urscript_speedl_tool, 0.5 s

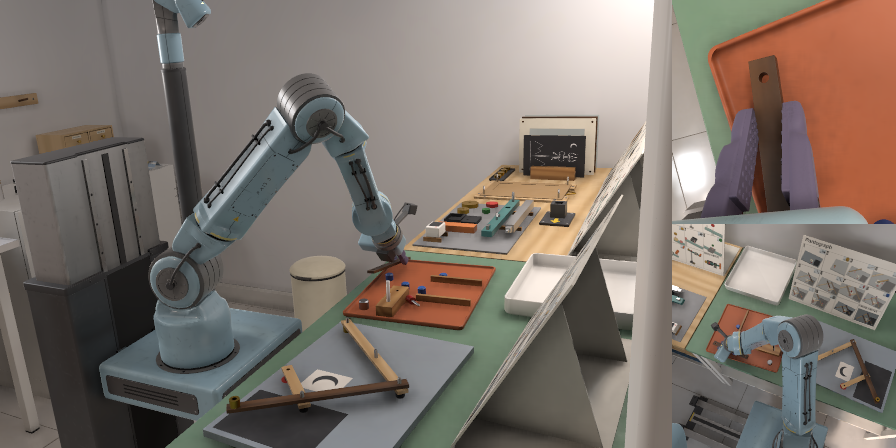R 118 522 1433, 35 76 54, 84 0 -55, 17. Base. Camera 559, -2 28 96, 100 7 0

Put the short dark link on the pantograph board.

speedl(in_tool([0.080, -0.001, -0.095, 0.00, 0.00, 0.00]), a=5)
rq_move(220)
set_base([0.000, 0.000, 0.000])
